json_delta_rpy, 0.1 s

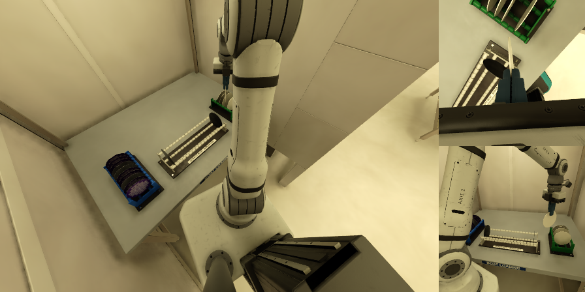R 522 -198 252, 0 0 -100, -52 -86 0, 0. Camera -14 117 682, 48 -25 -84, -46 -89 0

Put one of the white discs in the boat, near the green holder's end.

{"arm": {"position": {"x": -5.4, "y": 15.4, "z": 0.2}, "rotation": {"roll": 0.3, "pitch": 0.1, "yaw": 7.2}}}
